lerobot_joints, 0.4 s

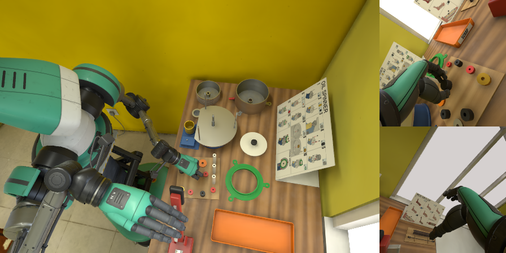R joints 133 63 -80 123 -113 92 -116, 452 -219 571, 49 -9 -87, 85 -15 50, 96, tips 15 -12 123, 21 106 124, 4 106 125, -13 107 122, -28 104 102. L joints 14 21 -44 120 -9 -76 27, 435 46 71, 20 15 -97, -93 34 -14, 25, tips 15 -26 124, 24 -66 125, 6 -65 125, -10 -42 56, -22 -42 51. Torso joints 289. Base. Camera 576 -291 1129, -17 47 -86, 97 21 -8
{"right_j1.pos": 133.2, "right_j2.pos": 63.2, "right_j3.pos": -79.8, "right_j4.pos": 123.4, "right_j5.pos": -113.2, "right_j6.pos": 92.4, "right_j7.pos": -116.1, "right_grip.pos": 100, "right_thumb_x.pos": 15.0, "right_thumb_y.pos": -12.0, "right_thumb_z.pos": 123.1, "right_index_x.pos": 21.1, "right_index_y.pos": 105.7, "right_index_z.pos": 124.2, "right_middle_x.pos": 4.0, "right_middle_y.pos": 106.3, "right_middle_z.pos": 125.3, "right_ring_x.pos": -12.5, "right_ring_y.pos": 106.7, "right_ring_z.pos": 121.6, "right_little_x.pos": -28.2, "right_little_y.pos": 104.4, "right_little_z.pos": 102.2, "left_j1.pos": 13.8, "left_j2.pos": 21.4, "left_j3.pos": -43.7, "left_j4.pos": 120.4, "left_j5.pos": -9.0, "left_j6.pos": -76.4, "left_j7.pos": 26.9, "left_grip.pos": 26, "left_thumb_x.pos": 14.9, "left_thumb_y.pos": -25.6, "left_thumb_z.pos": 124.3, "left_index_x.pos": 24.0, "left_index_y.pos": -66.3, "left_index_z.pos": 124.9, "left_middle_x.pos": 5.9, "left_middle_y.pos": -65.2, "left_middle_z.pos": 125.2, "left_ring_x.pos": -10.0, "left_ring_y.pos": -42.3, "left_ring_z.pos": 55.9, "left_little_x.pos": -22.0, "left_little_y.pos": -42.2, "left_little_z.pos": 50.6, "t1.pos": 289.1, "forward.pos": 0.0, "left.pos": 0.0, "turn_left.pos": 0.0}

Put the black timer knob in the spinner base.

{"right_j1.pos": 133.2, "right_j2.pos": 63.2, "right_j3.pos": -79.8, "right_j4.pos": 123.5, "right_j5.pos": -113.3, "right_j6.pos": 92.5, "right_j7.pos": -116.0, "right_grip.pos": 100, "right_thumb_x.pos": 14.9, "right_thumb_y.pos": -12.0, "right_thumb_z.pos": 123.1, "right_index_x.pos": 21.1, "right_index_y.pos": 105.6, "right_index_z.pos": 124.3, "right_middle_x.pos": 3.9, "right_middle_y.pos": 106.3, "right_middle_z.pos": 125.3, "right_ring_x.pos": -12.6, "right_ring_y.pos": 106.7, "right_ring_z.pos": 121.6, "right_little_x.pos": -28.2, "right_little_y.pos": 104.3, "right_little_z.pos": 102.2, "left_j1.pos": 2.3, "left_j2.pos": 42.7, "left_j3.pos": -33.4, "left_j4.pos": 136.8, "left_j5.pos": 4.8, "left_j6.pos": -68.9, "left_j7.pos": 24.2, "left_grip.pos": 11, "left_thumb_x.pos": 15.6, "left_thumb_y.pos": -39.9, "left_thumb_z.pos": 120.2, "left_index_x.pos": 23.0, "left_index_y.pos": -60.8, "left_index_z.pos": 123.9, "left_middle_x.pos": 6.0, "left_middle_y.pos": -57.8, "left_middle_z.pos": 122.9, "left_ring_x.pos": -10.2, "left_ring_y.pos": -42.4, "left_ring_z.pos": 55.8, "left_little_x.pos": -21.6, "left_little_y.pos": -42.2, "left_little_z.pos": 50.5, "t1.pos": 289.5, "forward.pos": 0.0, "left.pos": 0.0, "turn_left.pos": 0.0}
